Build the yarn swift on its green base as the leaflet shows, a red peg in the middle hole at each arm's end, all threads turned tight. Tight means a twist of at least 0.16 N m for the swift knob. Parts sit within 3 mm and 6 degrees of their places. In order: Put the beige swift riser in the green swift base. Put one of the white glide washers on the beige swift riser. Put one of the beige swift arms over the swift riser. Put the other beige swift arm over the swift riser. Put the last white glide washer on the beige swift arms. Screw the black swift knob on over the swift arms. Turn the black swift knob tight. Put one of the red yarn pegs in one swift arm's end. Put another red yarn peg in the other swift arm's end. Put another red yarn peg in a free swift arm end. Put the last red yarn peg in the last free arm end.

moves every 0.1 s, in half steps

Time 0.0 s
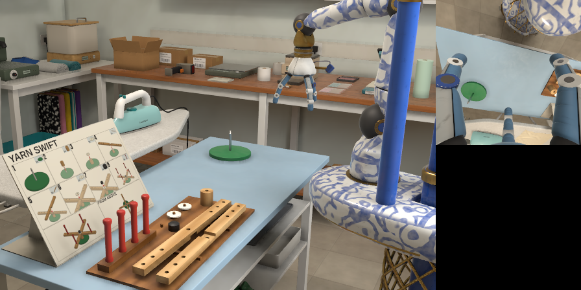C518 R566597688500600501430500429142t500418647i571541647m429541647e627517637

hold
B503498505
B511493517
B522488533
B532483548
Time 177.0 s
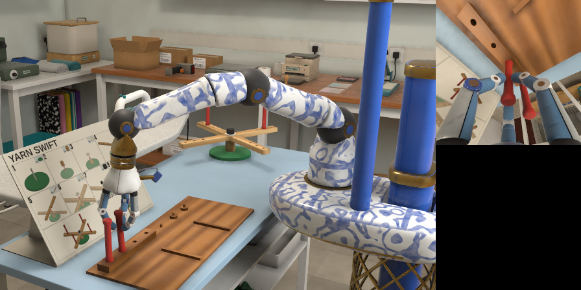C518 R438645552493600496493496400014t500486647i512507648m485508647e517566581

Rt500501499i497499498m501499499
Rt500507496i490494494m509495495
Rt500513492i482490488m517490489
Rt500517490i478487485m521488486
Rt500516491i479488486
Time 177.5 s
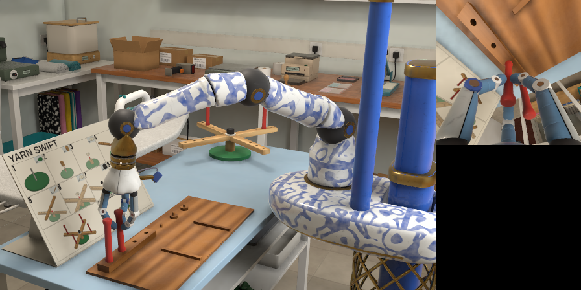C518 R438645552493600496493496400010t500488646i510506646m487508646e517566581

hold
hold
R500484500
R500470500
R500460502500502500500
R502458510502504500500
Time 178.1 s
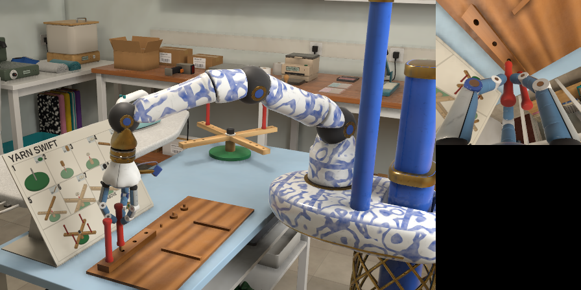C518 R438640552493600496492496400010t500488646i511506646m487507645e518564581

R505454530502510500500
R511450555500514500500
R515450585500518500500
R520452604500522498500
R523458618500524498500e531438540
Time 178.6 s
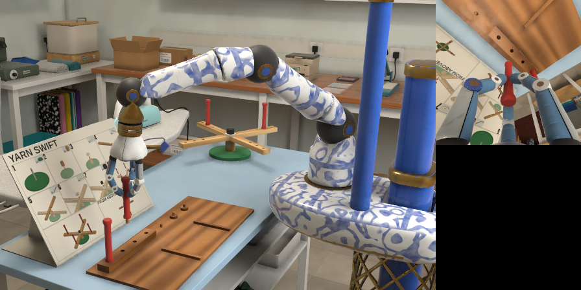C518 R441628569493600498479496402010t500488646i511506646m487507645e523550588

R523464624500524498500
R524470626502524498500
R524472628502524498500
R524476628502524500500
R524478628502524500500
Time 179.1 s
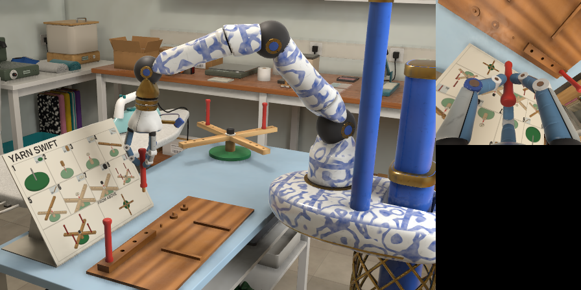C518 R448620601492600499459496409010t500488646i511506646m487507645e531537600

R524480628502524498500e514478538
R524480626502524498500e510484535
R524482626502524498500e506486538
R524484626500524498500e502490540
R524486628500524500500
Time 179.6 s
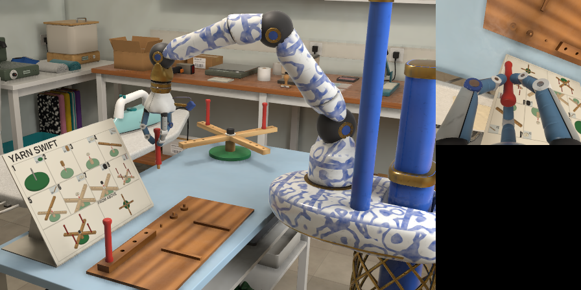C518 R454616634494600501440497420010t500488646i511506646m487507645e534532611

R524486626502524500500
R524488628502524500500
R524490628502524498500
R524490628502524498500i479490487e480514544
R524492628502524500500e479518544
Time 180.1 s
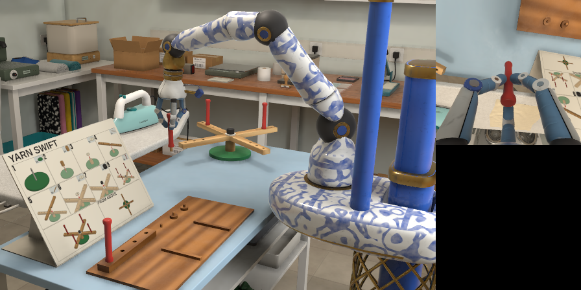C518 R461613668495600502424498435010t500488646i511506646m487508645e531533623

R524494626500524500500e477520550
R524496628500524500500e477524558
R524498628502524500500e478530564
R524500628502524500500e478538568
R524502628502524500500e479544574
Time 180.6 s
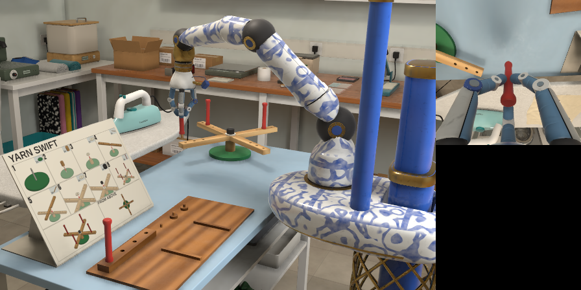C518 R468612701496600503412498453010t500488646i510506646m487508645e525541639

R524506626500524502500e482550582
R523514622500522502500
R520520616502522500500
R517528598502520500500
R514534577502516502500
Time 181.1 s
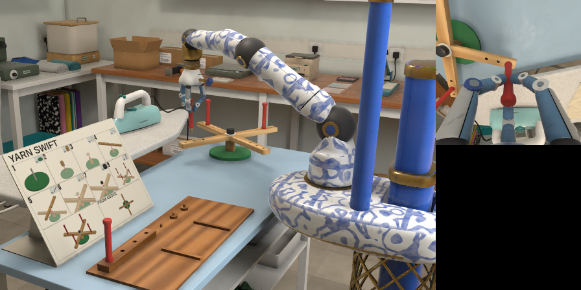C518 R474616732498600504404499472010t500488646i510506646m487508645e522557663

R510534549502512502500
R504530526500508500500
R500520510
hold
R500500500502500502500
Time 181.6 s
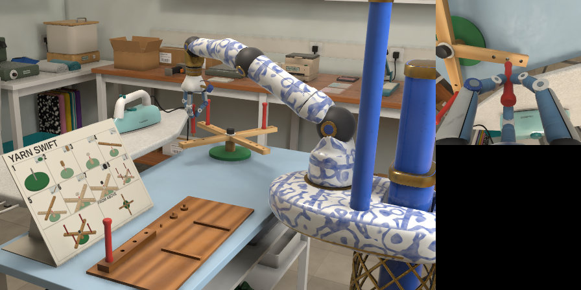C518 R476622739498600504402498479010t500488646i510506646m487508645e523564669

hold
hold
R502502500
R506506499500500502500
R508508499
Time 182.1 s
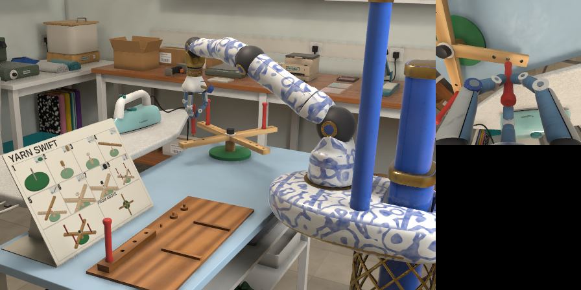C518 R476623739497600505402498479010t500488646i510506646m487508645e523562668

R506508499500500502500
R502510500
R502510500
R500510500i479489486m519487488
R500510500
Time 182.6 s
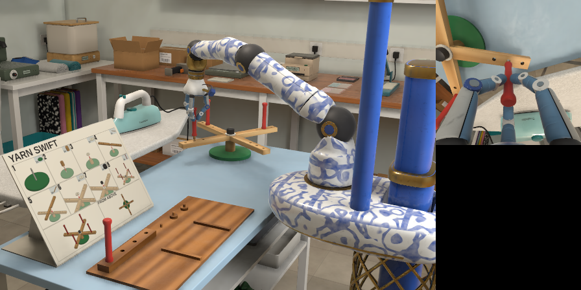C518 R477626739496600505402497479010t500488646i510506646m487507645e523561667

R500512500
R502512500
R502512500
R500514502
R500514500
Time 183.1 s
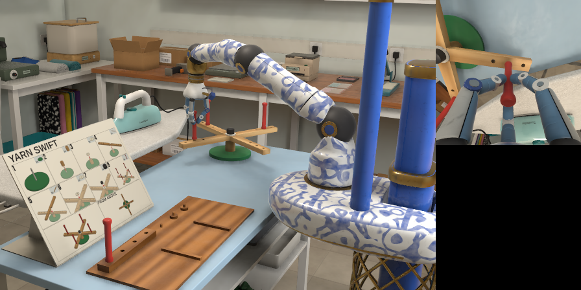C518 R477629739496600505402497479010t500488646i510506646m487507646e522562667

R500512500
R500506500
hold
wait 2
Rt500508496i489494494m510494495
Rt500501500i499500500m501500500
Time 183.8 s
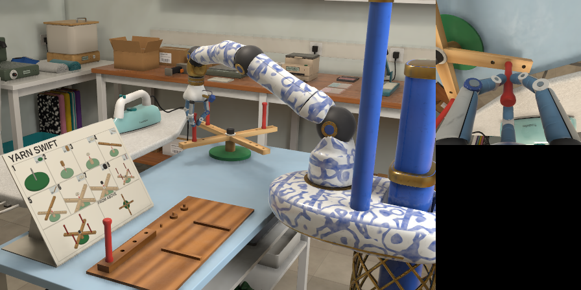C518 R477631739496600505402497479011t500488646i511506646m487507646e522562667

Rt500499500i501500500m499500500
Rt500498500i501501500m499501500
Rt500498499i501501499m499501499
Rt500498499i502501499m498501499
Rt500491500i510506500m492505500
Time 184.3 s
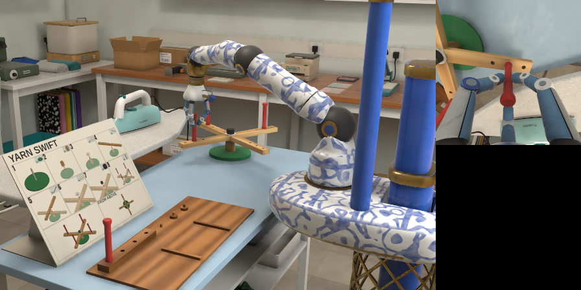C518 R477631739496600505402497479017t500484645i513507646m484509645e522562667

Rt500489501i511506500m490506501
Rm493504501
hold
Rt500498500
hold
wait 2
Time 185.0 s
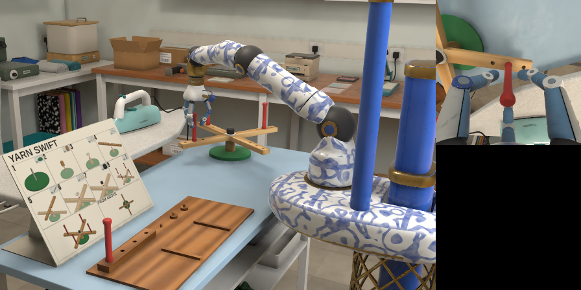C518 R477631739496600505402497479038t500473646i523513646m476514646e522562667

R500478500
R500454500
R500436500
R499432494500498500500
R494434473500492500500
